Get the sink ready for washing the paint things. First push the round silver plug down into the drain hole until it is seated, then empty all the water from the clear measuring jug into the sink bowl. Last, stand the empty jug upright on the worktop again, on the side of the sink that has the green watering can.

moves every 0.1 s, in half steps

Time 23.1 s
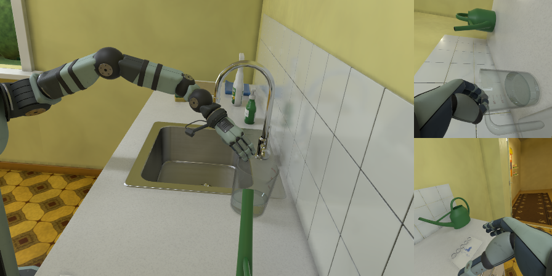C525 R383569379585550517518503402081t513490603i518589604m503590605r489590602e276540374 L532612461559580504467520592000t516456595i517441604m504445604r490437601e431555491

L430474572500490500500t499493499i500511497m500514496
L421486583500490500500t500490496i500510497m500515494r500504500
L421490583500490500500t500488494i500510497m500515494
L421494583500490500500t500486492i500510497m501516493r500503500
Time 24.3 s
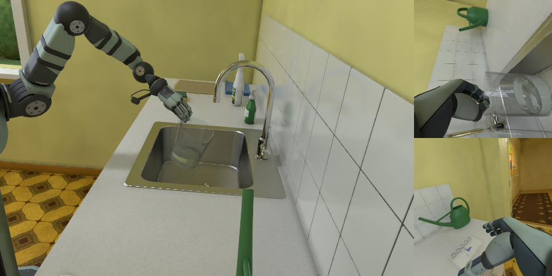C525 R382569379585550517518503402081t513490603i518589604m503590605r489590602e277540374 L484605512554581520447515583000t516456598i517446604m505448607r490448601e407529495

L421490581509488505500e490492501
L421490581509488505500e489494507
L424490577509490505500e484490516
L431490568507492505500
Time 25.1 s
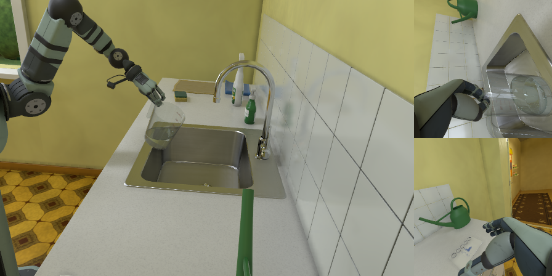C525 R382569380585549517518502402081t513490603i518589604m503590605r489590602e277540374 L459603539546582534437504577000t518456598i519447604m509448606r490449600e401525501

hold
L496496500m495518490r500501500
hold
L496496498
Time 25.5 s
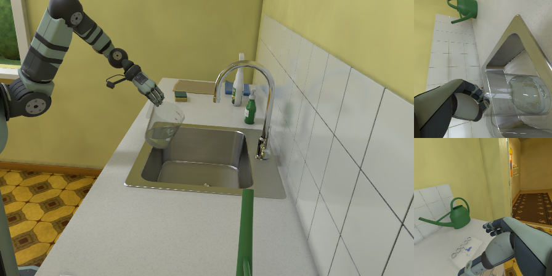C525 R382569380585550517518502402081t513490603i518589604m503590605r489590602e277540374 L459603539546582534437504577000t516456598i518446604m504448606r490450600e400525502

L501494490
L505490477500502500500
L510488463500506500500
L514486450500508498500
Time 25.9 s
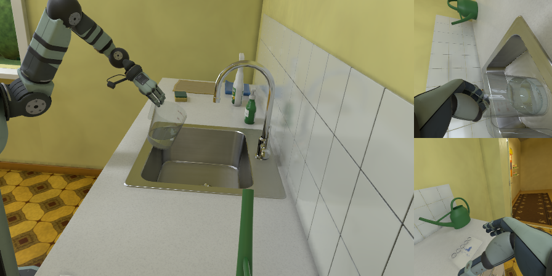C525 R382569380585550517518502402081t513490603i518589604m503590605r489590602e277540374 L461602535546582533438503578000t516456598i517446604m502449606r490450600e400525498

L521484437500508498500
L524480427500510498500
L527480416500512498500e499510438
L526482412500514498500
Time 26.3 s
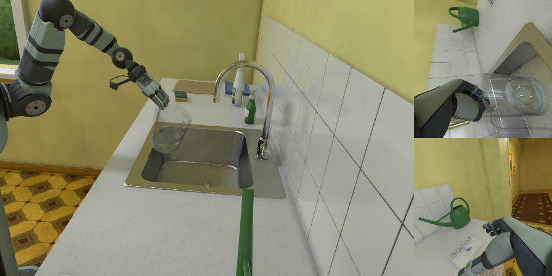C525 R382569380585549517518502402081t513490603i518589604m503590605r489590602e277540374 L466599521549582530444504583000t516456598i517446604m502449606r490450600e400525487

L526486410500514498500
L526486410500514498500
L524488409500514498500
L522490409498514498500
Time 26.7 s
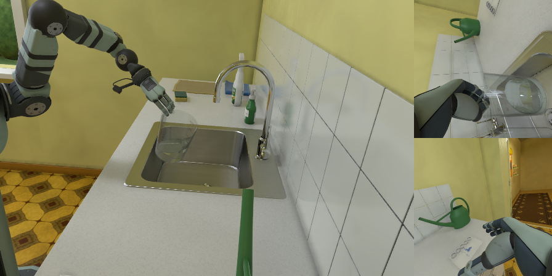C525 R382569380585550517518502402081t513490603i518589604m503590605r489590602e277540374 L472597502552582525452503588000t516456598i517446604m502449606r490450600e398528476

L522494409498514498500t499486492i500508497m502518489r500501500
L522496409500514500500
L520498407500514500500
L518496407500514498500e497524456
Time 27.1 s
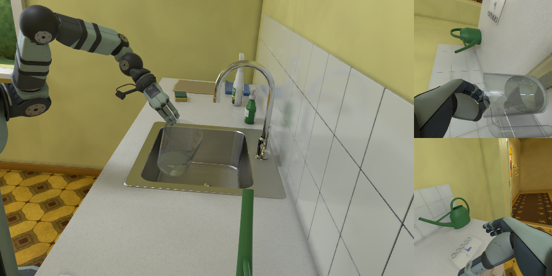C525 R382569379585549517518502402081t513490603i518589604m503590605r489590602e277540374 L478597482553582520461503592000t516456599i517446604m505449606r490451600e396531467

L518496409498514498500
L520498409498514498500
L520498409498516498500
L520496409500516498500
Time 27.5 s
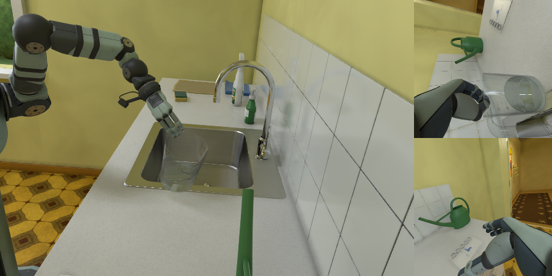C525 R382569379585549517518502402081t513490603i518589604m503590605r489590602e277540374 L483598463555582514471503596000t517456599i517446604m505449606r490451600e396536459

L518496413500514498500
L517498418498512498500
L514498426498512498500
L511498438498510500500
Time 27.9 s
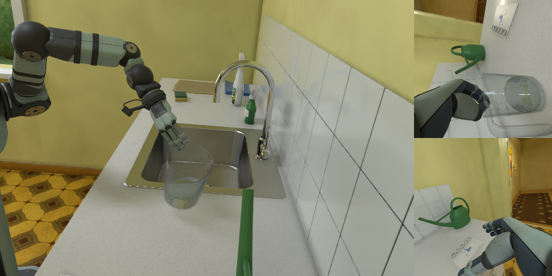C525 R382569379585549517518503402081t513490603i518589604m503590605r489590602e277540374 L487598445557582509480503598000t517456599i517446604m505449606r490451600e397539456

L509502455500506500500t497487492i500508498m499519488r500501500
L506506467500504498500
L505510473
L503514477e508520485
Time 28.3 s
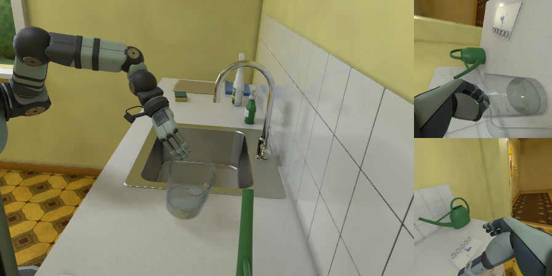C525 R382569379585549517518502402081t513490603i518589604m503590605r489590602e277540374 L490600437557582507483503599000t516456599i517446604m504449606r490452600e399542454

L500516486498500498500
L493516495496500496500
L489512511494500497500
L483510526491500495500
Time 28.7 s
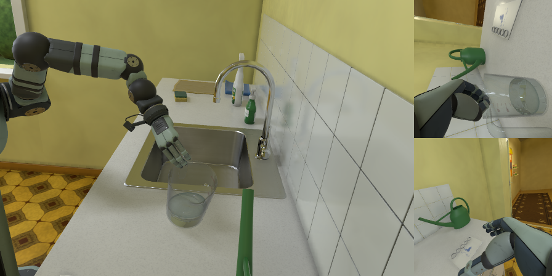C525 R382569379585549517518503402081t513490603i518589604m503590605r489590602e277540374 L489604435558581505483505598000t516456599i517446604m504449606r490452600e399544452

L482508532491500495500
L480508533491500495500
L481510530493500495500
L481512528493500495500
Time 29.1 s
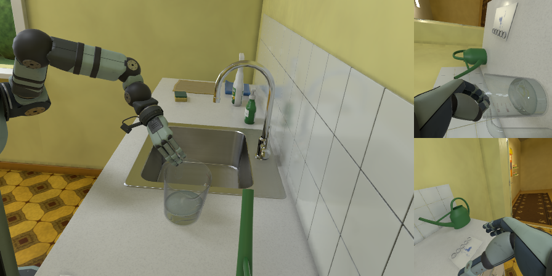C525 R382569380585549517518502402081t513490603i518589604m503590605r489590602e277540374 L486606441561579501484512598000t516456599i517446604m504449606r490452600e399543453

L483514528491500495500
L481514528492500497500
L481516530494500497500
L483516528493500495500
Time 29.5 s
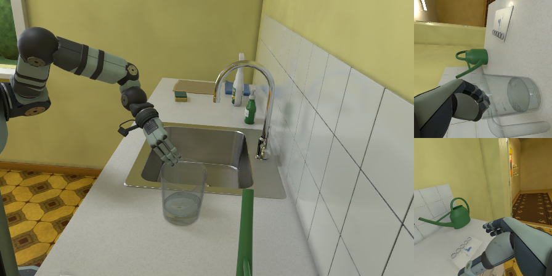C525 R382569379585549517518503402081t513490603i518589604m503590605r489590602e277540374 L483610447563578497484517597000t516456599i517446604m504450605r490452600e401542455

L487516524493500495500
L490512517
L493506509498500498500e509498511
hold
